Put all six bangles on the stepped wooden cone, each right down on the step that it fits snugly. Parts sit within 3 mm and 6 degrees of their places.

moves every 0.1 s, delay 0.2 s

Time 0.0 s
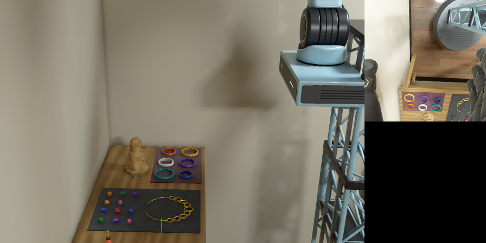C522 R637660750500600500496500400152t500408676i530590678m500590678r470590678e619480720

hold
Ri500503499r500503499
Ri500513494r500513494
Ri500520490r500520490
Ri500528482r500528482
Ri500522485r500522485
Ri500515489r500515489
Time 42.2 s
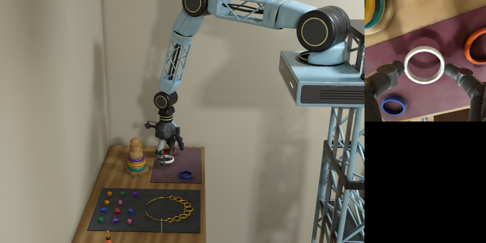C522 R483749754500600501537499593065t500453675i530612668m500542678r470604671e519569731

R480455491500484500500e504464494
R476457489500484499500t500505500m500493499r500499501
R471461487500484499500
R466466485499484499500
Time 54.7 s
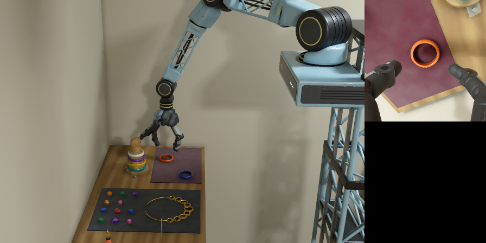C522 R483744764499600498415500553078t500449676i530625657m500550678r470624657e538575749

R499526500502500500500
R500521499
R500516499501500500500
R500508501
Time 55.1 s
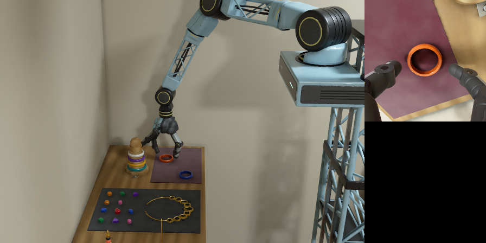C522 R483756764500600500415500553078t500449676i530625657m500550678r470624657e535585747

hold
Rt500504500m500497501
R501503500t500507500m500493500
Rt500510500m500489500
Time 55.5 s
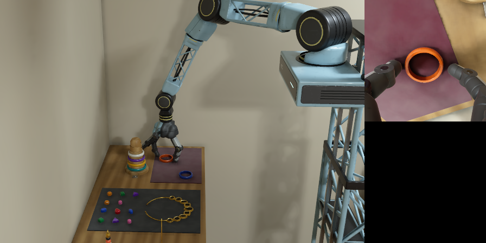C522 R483758764499600500415499553076t500449676i530625657m500549678r470624657e534586747

Rt500512500m500488500
Rt500503500m500497500
Rt500506499i500496503m500494499r500494505
Rt500505499i500493506m500494499r500493506
Rt500506499i500492507r500492506
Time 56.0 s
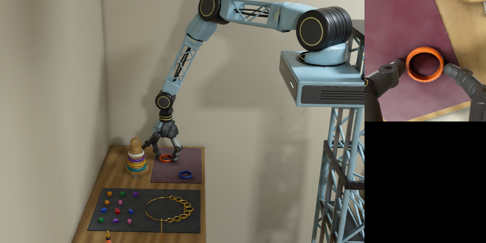C522 R483758764500600500415500553063t500455676i530624657m500541678r470624657e534586747

Ri500495504r500492506
Ri500497502m500494500r500492506
Rr500492505
R500495499500502500500i500498501r500492505
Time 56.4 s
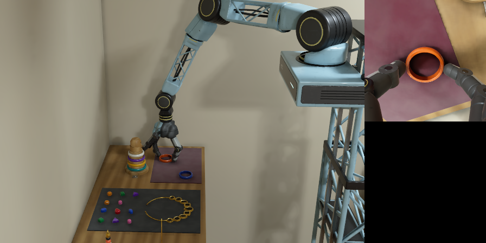C522 R483758764500600500415500553061t500456675i530615666m500541677r470615665e534586747

R499482498500506500500i500496502r500492505
R495466496500510500500i500495503m500493499e500467498
R491454493500514500500t500505500i500494503
R487451490500518500500i500494503r500498501
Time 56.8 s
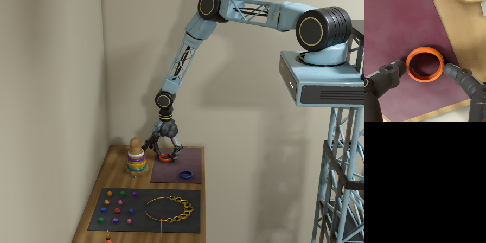C522 R482753764500600500418500558060t500457675i530610668m500541678r470605671e534579746

R484453487500520500500
R482458485499520499500
R479461484499519499500
R477465482499519499500
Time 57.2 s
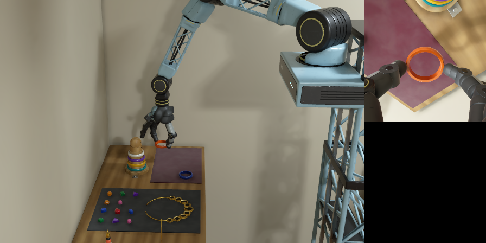C522 R477733759499600501437499577060t500457676i530604671m500540678r470603672e530561740

R473469479500519500500
R468475475500519500500e483485476
R463482472500519500500
R463492473500516500500
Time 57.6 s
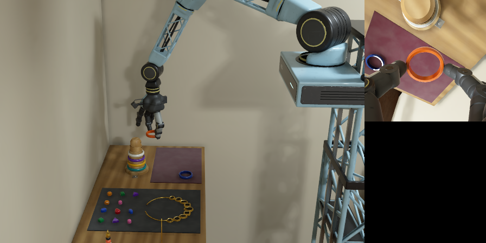C522 R466719752500600500461500592060t500457676i530604671m500540678r470602672e524551730

R469502476500511500500
R479505484500507500500
R491503493
hold
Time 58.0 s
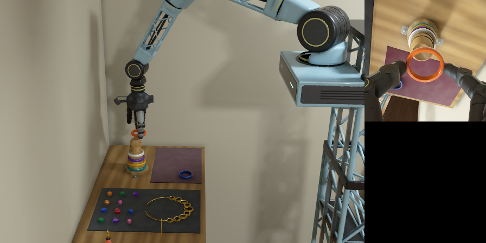C522 R452717741500600500481500598060t500457676i530604671m500540678r470602672e516553720

R501500501
hold
R501505500
R501512501
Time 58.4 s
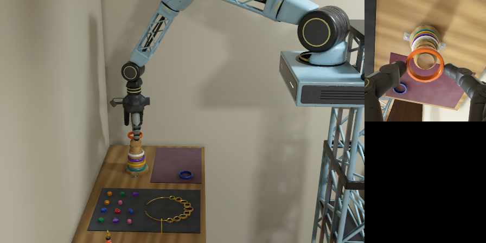C522 R451717740500600500483500599060t500457676i530604671m500540678r470602672e515554720

R501519501
R501523501
R501522500
R500517499
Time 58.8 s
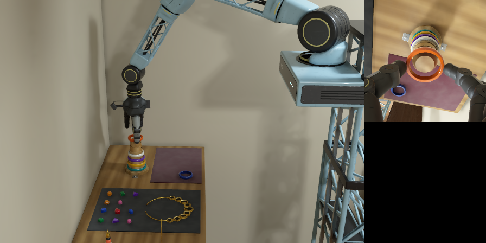C522 R451723740500600500483500598060t500457676i530604671m500540678r470602672e514560720

R499512500
R501511500
R500510500
R500509500
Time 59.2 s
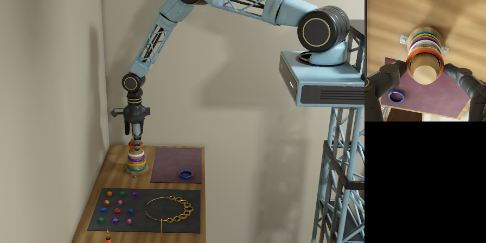C522 R451730740500600500483500598060t500457676i530604671m500540678r470602672e513565720

R500507500t500502500m500496500e501508504
Rt500501500m500499500e502504504
Rt500499500m500501500
hold
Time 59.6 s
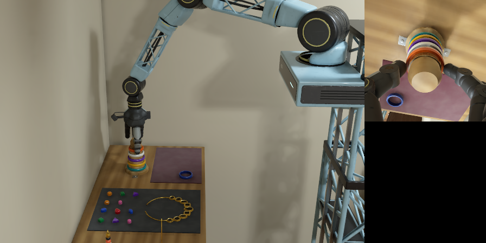C522 R451733740500600500483500599061t500457676i530604671m500541678r470602672e513568721

Rt500499500m500501500
Rt500498500m500501500
Rt500494500i500501499m500505500r500501499
Rt500494500i500511493m500506500r500511493
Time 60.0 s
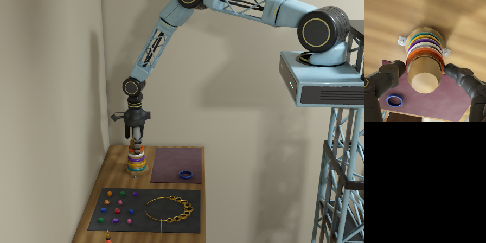C522 R451734741500600500483500598064t500455676i530604671m500542678r470602672e513568721

Rt500496500i500513492m500504500r500515490
Ri500512492r500514491
Ri500510493r500511492
Ri500509493r500508493
Rr500506495
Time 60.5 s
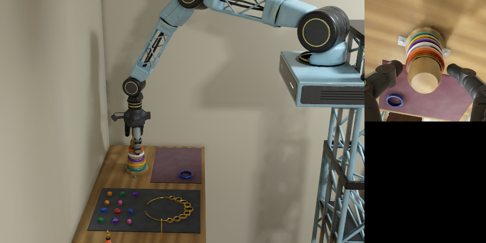C522 R451734741500600500483500598073t500451676i530616663m500547678r470617663e513568721

hold
hold
R512496500499503503500i500501499
R524493499499507506500
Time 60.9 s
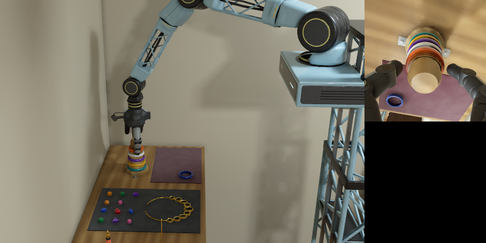C522 R451734740500600500483500598073t500451676i530624658m500547678r470624657e513568721

R534493498499510509500
R537498494499511510500
R537503493499512511500
R535506491500513512500
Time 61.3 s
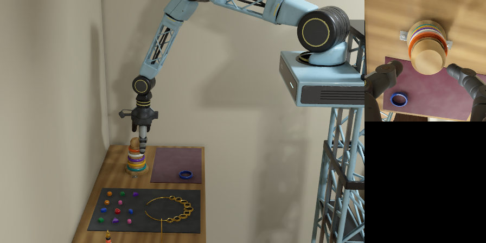C522 R461731740490600500493500600073t500451676i530624657m500547678r470624657e518557725

R533506491500514512500
R532508489501514512500
R532509490502514511500
R532510489502513511500
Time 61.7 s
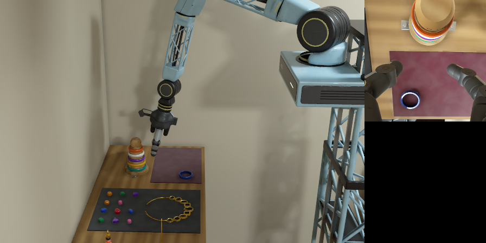C522 R475733736473596503513500599073t500451676i530625657m500547678r470624657e520554727

R533511488502514510500e496515501
R535512487503515509500
R536513485503516506500
R538515484501515503500
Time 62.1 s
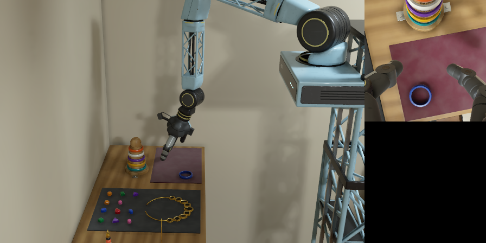C522 R489738731461591513533501594073t500451676i530625657m500547678r470624657e519560727

R534513487500512501500
R527510490500508500500
R514506494501504500500
hold
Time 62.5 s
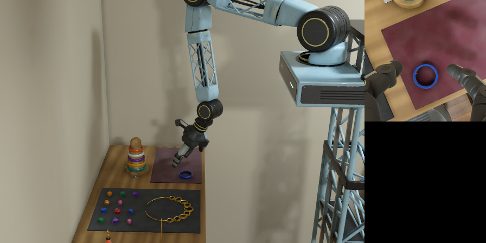C522 R504743725460589523551501586073t500451676i530625657m500547678r470624657e517568728

hold
R500500500
R500501500499500499500
R499505500497500495500
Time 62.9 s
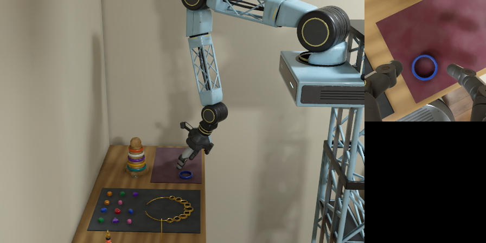C522 R506744724461589524553500585073t500451676i530625657m500547678r470624657e517569727

R499510501494500490500
R498513501492500486500
R498513502490500485500
R498512501490500484500
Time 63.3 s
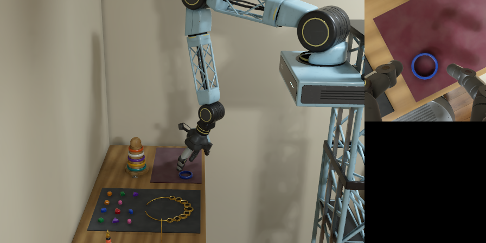C522 R506747724469593519553500585073t500451676i530625657m500547678r470624657e516568726

R498512502490500484500
R497512501491500485500
R498513500493500488500
R499513500496500493500
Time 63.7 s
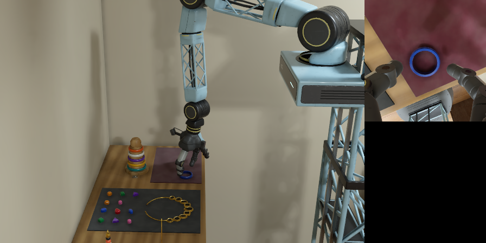C522 R505753725491599505553501585073t500451676i530625657m500547678r470624657e513569722

R499513500
R500508500
hold
Rt500504500m500496501
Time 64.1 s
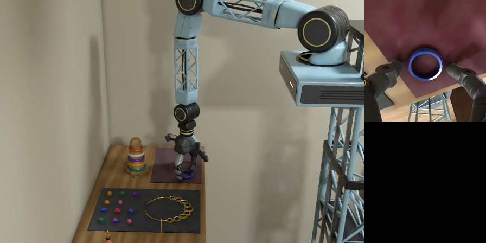C522 R505758725500600500553500585073t500450676i530625657m500546677r470624657e511573720

Rt500507500m500493501
Rt500511500m500489501
Rt500512500m500488501
Rt500505500m500488500
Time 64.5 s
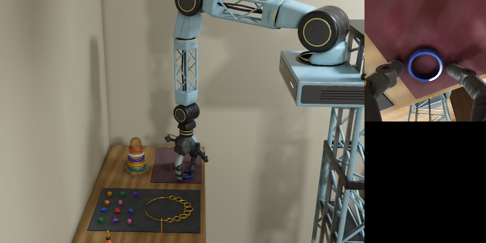C522 R505758725500600500553500585070t500453676i530625657m500546678r470624657e511573720

Rt500505500m500495500
Rt500505500m500495500
Rt500503499i500499501m500496499
Rt500505499i500493506m500492499r500493506
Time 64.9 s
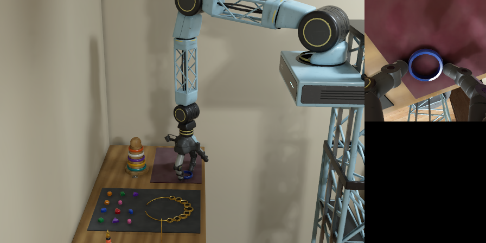C522 R505758725500600500553500585057t500460676i530625657m500540678r470624657e511573720

hold
Ri500492506r500492506
Ri500492506r500492506
Ri500492506r500492506
Ri500492505r500492505
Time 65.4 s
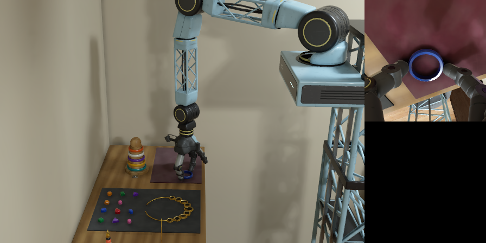C522 R505758725500600500553500585056t500460676i530617663m500540678r470616664e511573720

Ri500492505r500492505
R499497500
R496485501i500495503r500495503
R491471503
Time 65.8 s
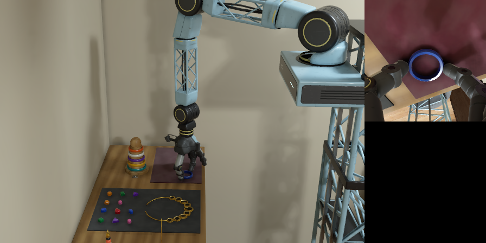C522 R505758725500600500553500585055t500461676i530607670m500539678r470607670e511572720

R484461504500499500500
R477458506
R471459507500499500500
R467461509500499500500
